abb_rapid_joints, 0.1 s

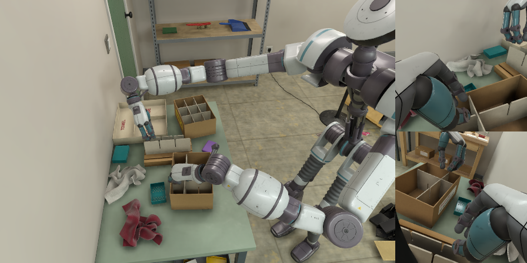R joints 78 49 -44 50 104 -94 -65, 753 -498 167, -25 16 -96, 42 91 4, 13, tips 22 41 153, 30 74 155, 5 75 155. L joints 69 15 -53 90 51 -62 30, 744 -180 158, -14 -37 -92, -85 52 -8, 13, tips 22 -41 153, 30 -75 155, 5 -75 155. Torso joints 508. Base. Camera 1051 492 1084, -36 -65 -67, -87 50 -1
T_ROB_R: MoveAbsJ [77.7,49.2,-44.3,50.4,104.2,-93.9,-65.1], vmax, fine, tool0;
T_ROB_R: g_MoveTo 13.3;
T_ROB_R: Set_thumb [21.5,41.0,152.9];
T_ROB_R: Set_index [29.8,74.3,154.5];
T_ROB_R: Set_middle [5.4,75.2,154.6];
T_ROB_L: MoveAbsJ [68.6,15.2,-53.3,89.7,50.5,-61.8,29.9], vmax, fine, tool0;
T_ROB_L: g_MoveTo 13.4;
T_ROB_L: Set_thumb [21.6,-41.0,153.4];
T_ROB_L: Set_index [29.7,-74.8,154.7];
T_ROB_L: Set_middle [5.3,-74.6,154.8];
Set_torso [508.0];
Set_base [0.0,0.0,0.0];

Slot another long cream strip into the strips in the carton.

T_ROB_R: MoveAbsJ [77.6,49.0,-44.5,50.2,103.7,-93.8,-65.2], vmax, fine, tool0;
T_ROB_R: g_MoveTo 13.7;
T_ROB_R: Set_thumb [20.8,40.4,153.0];
T_ROB_L: MoveAbsJ [68.3,15.3,-53.3,89.7,50.4,-61.6,29.7], vmax, fine, tool0;
T_ROB_L: g_MoveTo 13.6;
T_ROB_L: Set_thumb [21.7,-41.0,153.4];
T_ROB_L: Set_middle [5.3,-74.5,154.9];
